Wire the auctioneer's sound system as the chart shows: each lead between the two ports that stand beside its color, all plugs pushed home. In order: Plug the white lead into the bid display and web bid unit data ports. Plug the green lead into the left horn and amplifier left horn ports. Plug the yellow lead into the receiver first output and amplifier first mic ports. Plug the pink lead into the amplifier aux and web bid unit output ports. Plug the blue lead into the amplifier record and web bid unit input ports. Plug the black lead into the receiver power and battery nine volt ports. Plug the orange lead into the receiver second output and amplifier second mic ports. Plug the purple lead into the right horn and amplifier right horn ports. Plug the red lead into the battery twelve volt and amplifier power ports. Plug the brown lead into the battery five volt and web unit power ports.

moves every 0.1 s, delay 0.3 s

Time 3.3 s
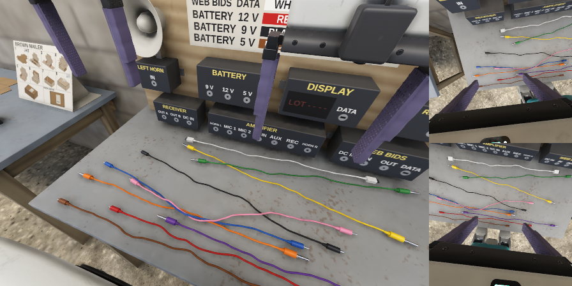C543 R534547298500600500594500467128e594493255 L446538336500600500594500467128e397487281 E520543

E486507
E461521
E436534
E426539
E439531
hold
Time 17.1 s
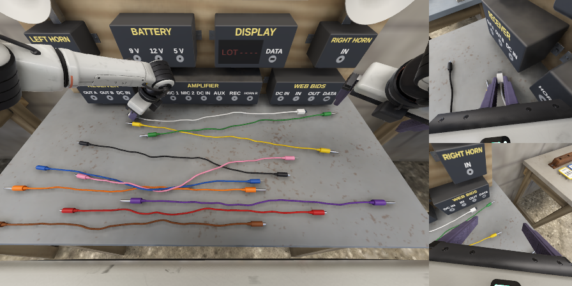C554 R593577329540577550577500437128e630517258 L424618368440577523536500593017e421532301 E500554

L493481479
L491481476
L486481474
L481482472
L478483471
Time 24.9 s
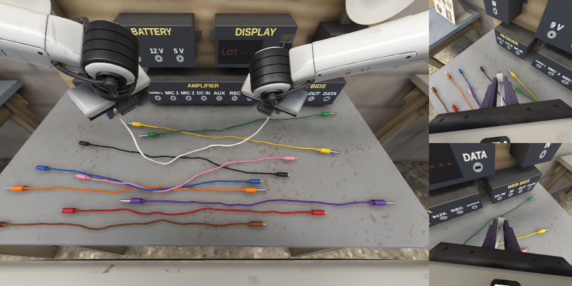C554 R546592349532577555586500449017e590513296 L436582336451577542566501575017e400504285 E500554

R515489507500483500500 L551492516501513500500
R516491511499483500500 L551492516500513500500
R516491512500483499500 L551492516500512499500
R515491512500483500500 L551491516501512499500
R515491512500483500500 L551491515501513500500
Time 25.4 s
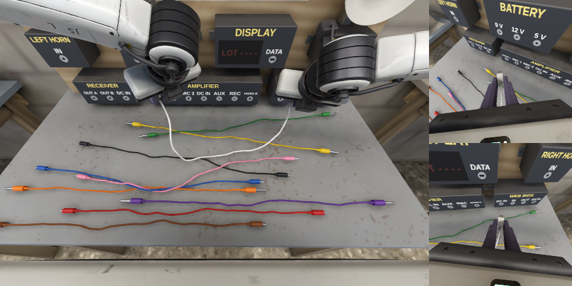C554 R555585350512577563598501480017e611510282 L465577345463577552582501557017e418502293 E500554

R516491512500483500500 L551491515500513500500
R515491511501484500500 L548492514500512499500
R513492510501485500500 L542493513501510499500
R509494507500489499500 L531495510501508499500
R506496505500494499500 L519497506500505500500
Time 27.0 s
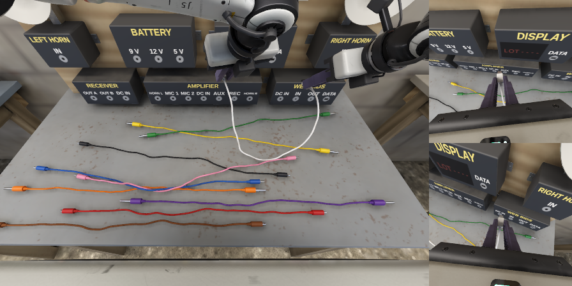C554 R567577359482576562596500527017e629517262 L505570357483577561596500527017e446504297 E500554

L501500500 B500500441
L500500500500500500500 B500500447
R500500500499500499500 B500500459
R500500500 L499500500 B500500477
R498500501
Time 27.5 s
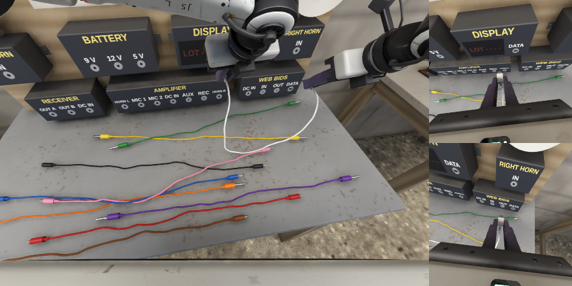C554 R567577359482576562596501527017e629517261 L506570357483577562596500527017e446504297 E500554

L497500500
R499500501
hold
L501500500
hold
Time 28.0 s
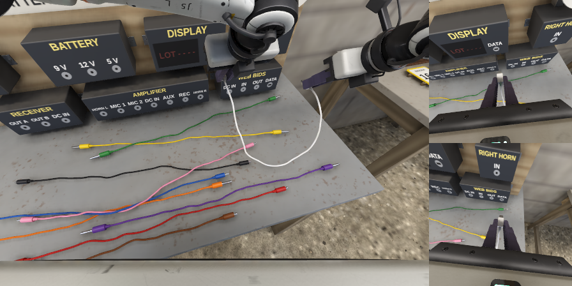C554 R567577359483577562596500527017e629517262 L505570357483577562596500527017e445504297 E500554

hold
hold
hold
hold
hold
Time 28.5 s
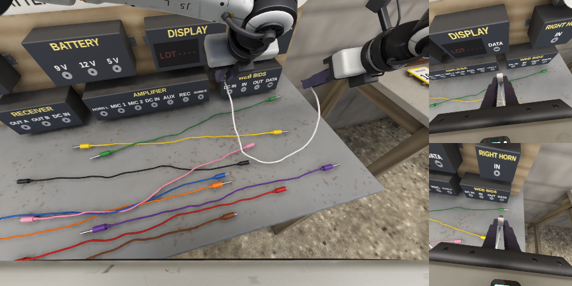C554 R567577359483577562596500527017e628517262 L505570357483577562596500527017e445504297 E500554

hold
R499504503 L500499502
R498510507 L499498503
R496519514 L498497506
R494526520 L497495509
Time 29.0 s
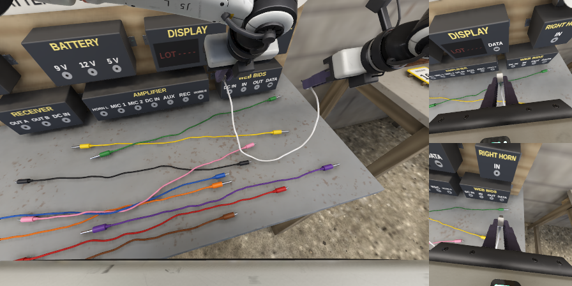C554 R567577359483577562596500527017e629517262 L505570357483577562596500527017e445504297 E500554

R493530526 L497494511
R492531530 L497494511
R491531533 L497495511
R490529533 L496496512
R491525532e476510527 L496500514
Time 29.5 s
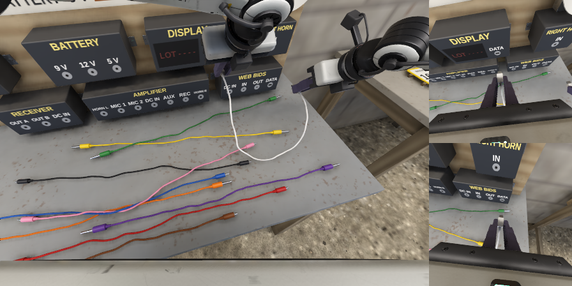C554 R564589368483577561596500527017e623519271 L504568361483577562596500527017e445504297 E500554

R492521529e477509523 L496504516501500500500
R494516524e481510518 L496507517
R495511519e485508513 L496508517
R497506513 L497506512500500500500
R499503507 L498504506
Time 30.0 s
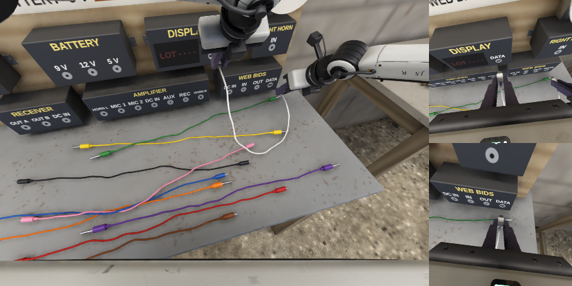C554 R559604386483577561596500527017e611524287 L502568368483577562596500527017e445506298 E500554

R499502503 L499501503
R500501502 L499501502
R500500501
hold
hold
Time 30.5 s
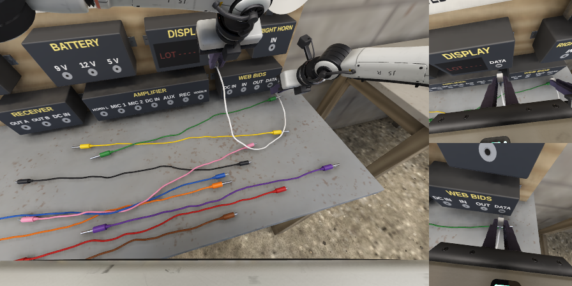C554 R557608392483577562596500527017e605528291 L500571374483577562596500527017e445508299 E500554

hold
hold
R499500503 L500499503
R498499506 L499499507
R498499508 L498499508
R498500508 L498499509
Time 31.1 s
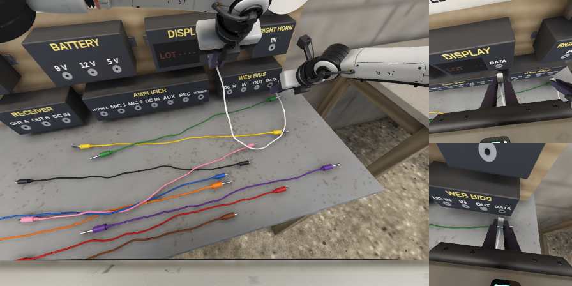C554 R557608392483577562596500527017e605528291 L500571374483577562596500527017e445509299 E500554

R498500508 L498499509
R498500508 L498500508
R497500509 L498500507
R497500510 L498500508
hold
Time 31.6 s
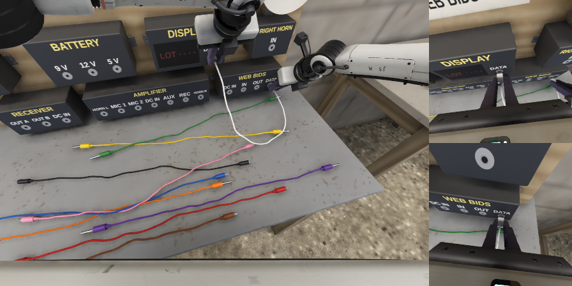C554 R556608396483577561596500527017e602529293 L499570379483577562596500527017e446510300 E500554

hold
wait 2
R498500506
R499500502
R501500496 L498500507
R502500490
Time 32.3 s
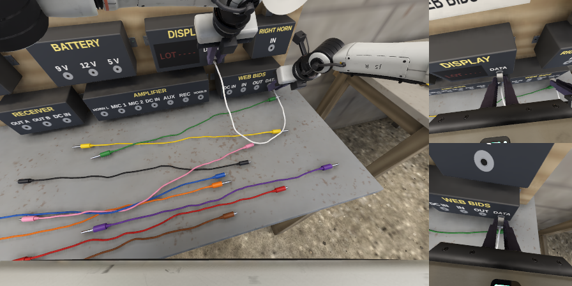C553 R556608397483578560596500527017e601530295 L499570380483577561596500527017e447511300 E500554

R503500488
R502500492
R501501496
hold
hold
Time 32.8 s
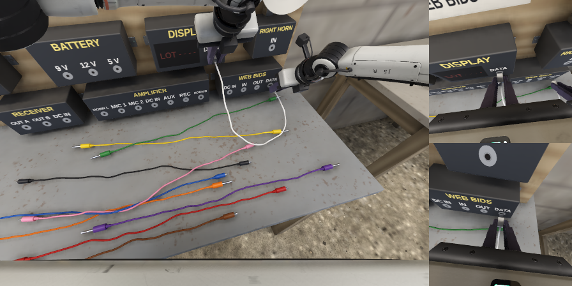C553 R557608393483577562596500527017e604528292 L499570380483577561596500527017e447511300 E500554

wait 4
R500502501
hold
R500502501
hold
hold
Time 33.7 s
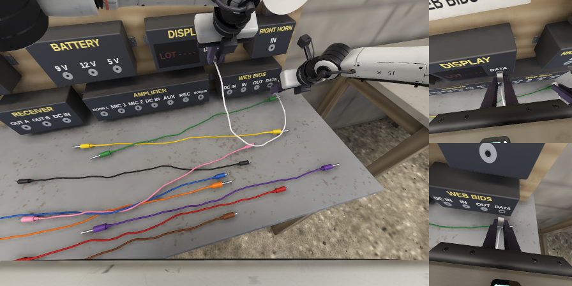C553 R557608392483577562596500527017e605528291 L499570380483577561596500527017e447511300 E500554

R499501504
R498501508
R498501509
R498502509
R498502509
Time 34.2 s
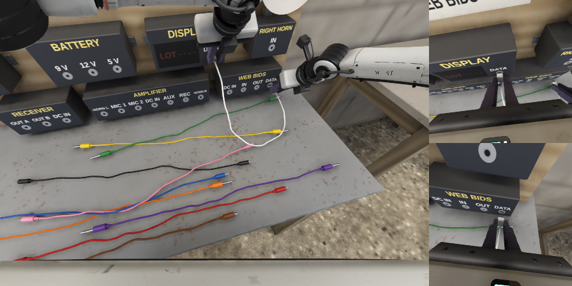C553 R557608393483577562596500527017e605528292 L499570380483577561596500527017e447511300 E500554

R498501509
R498502509
R498502510
hold
R498502509
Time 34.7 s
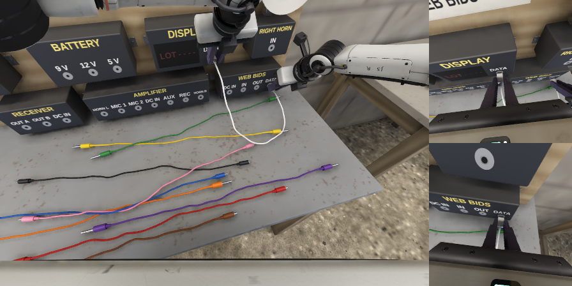C553 R556608397483577561596500527017e602530294 L499570380483577561596500527017e447511300 E500554

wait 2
R500502501
R502502495
R500501495
R499501499
R498501505
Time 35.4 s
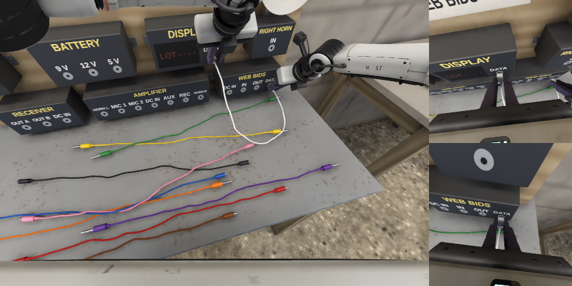C553 R556608397483577561596500527017e602530294 L499570380483577561596500527017e447511300 E500554

R497501508
R497501509
R497501510
R497501509
R497501509
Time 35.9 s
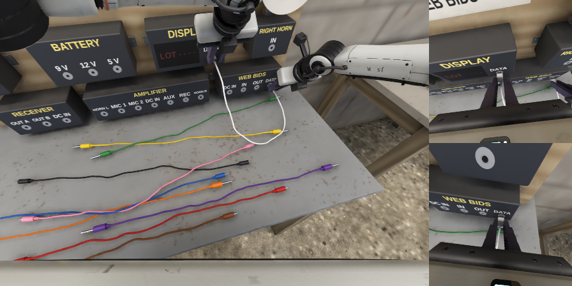C553 R556608397483577561596500527017e602530294 L499570380483577561596500527017e447511300 E500554

hold
hold
R499501501e503496497
R501501495e506493496
R502501495
R501501499
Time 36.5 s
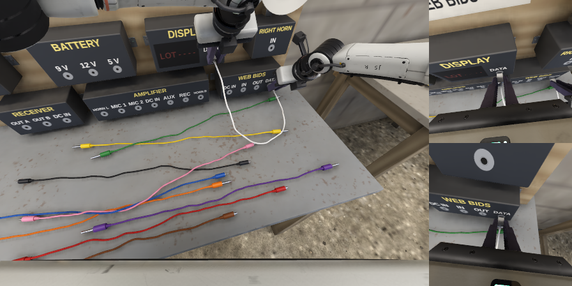C553 R556608397483578560596500527017e601530295 L499570380483577561596500527017e447511300 E500554

R500501506
R499501509
R499501509501500500500
R499501511
R499501510
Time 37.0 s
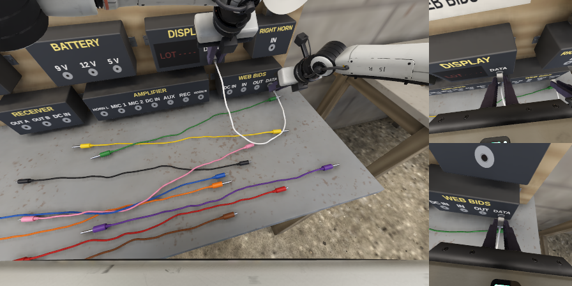C553 R556608396482577561596500527017e602529294 L499570380483577561596500527017e447511300 E500554

hold
hold
R501501502
R503501495
R502500495
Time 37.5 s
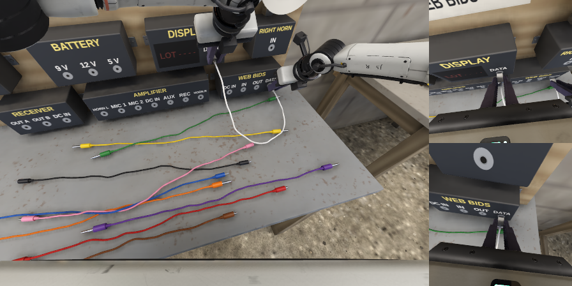C553 R556608397482578561596500528017e601529295 L499570380483577561596500527017e447511300 E500554

R500498499
R497499506
R497501508
R497500510
R497500510
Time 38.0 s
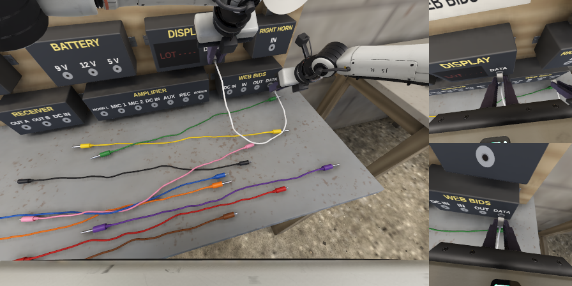C553 R557607396482576562596500527017e603528293 L499570380483577561596500527017e447511300 E500554

hold
R498500509
hold
hold
R497500512 L498500510
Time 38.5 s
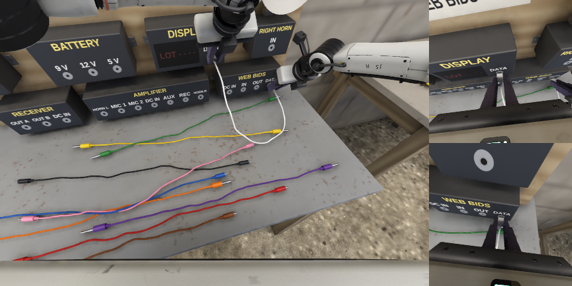C553 R556608397483578561596500527017e601529295 L499570380483577561596500527017e447511300 E500554

R496500515503500501500 L497500514502500501500
R496500516 L495500518504500501500
R496500516504500501500 L494500520
R496500517 L495500520
L496500517
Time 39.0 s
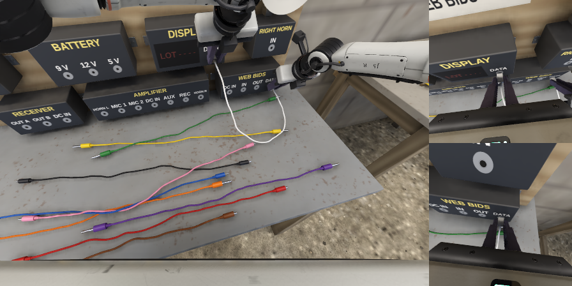C553 R556608399483578561596500527017e600530296 L499570381482578560596501527017e448511301 E500554

hold
hold
hold
hold
R495500520
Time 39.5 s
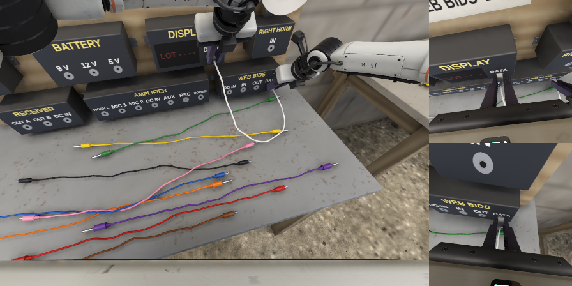C553 R556608399483578560596500527017e599530297 L498571383482577561596501527017e449512301 E500554

R494500523505500502500
R494500523506500502500
hold
hold
R496500518506500502500 L497500513
R497500512505500501500 L498500509503500499500
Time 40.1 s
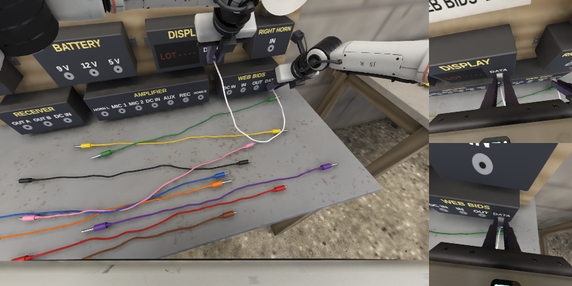C553 R556608400483579560596500527017e598531297 L498571383482577561596501527017e449512302 E500554

R498500507504500501500 L499500504502500499500
R499500503503500501515 L499500501501500500516
R499500502 L499500501
L499500501
hold
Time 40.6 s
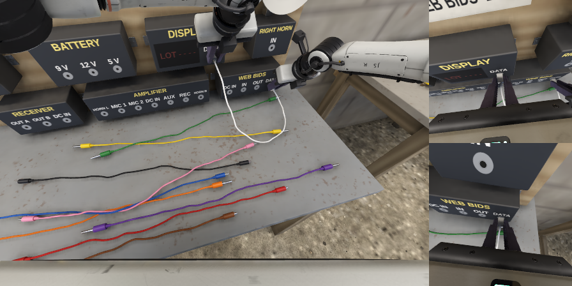C553 R556608398483578561596500527017e600529295 L499570381482577562596500527017e447511300 E500554

L499500501500500500500
hold
R501499499 L501499499
R501496496 L502496495
R503492491 L503492490
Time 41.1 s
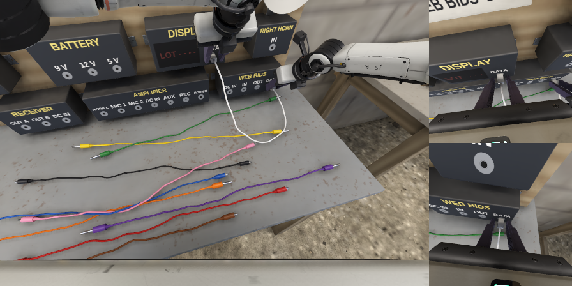C554 R556608398483576562596500527032e601529294 L498570381482577562596500527033e447511300 E500554

R506485482500501500500 L503486482500499500500
R509480474500503500500 L502484475500497500500
R513479468499507500500e522479479 L498488471500493500500
R517481465499511500500 L492496469500488500500
R520483464500514500500 L487503469500484500500
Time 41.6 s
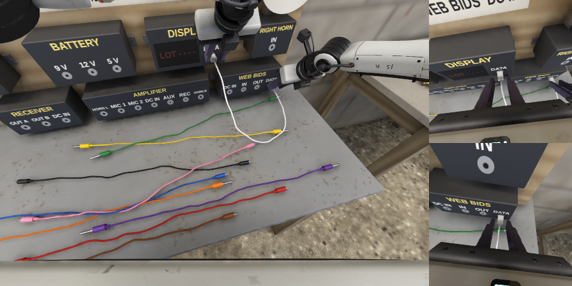C554 R557604393483576562596500526032e605526291 L500567376482577562596500528033e446508298 E500554

R522485462500517500500 L484508468499482500500
R522486462499518500500 L483510468499482500500
R522486462499518500500 L483511469500481500500
R523487461499518500500 L482511475500481500500
R523487461500518500500e511494481 L480511481499481500500
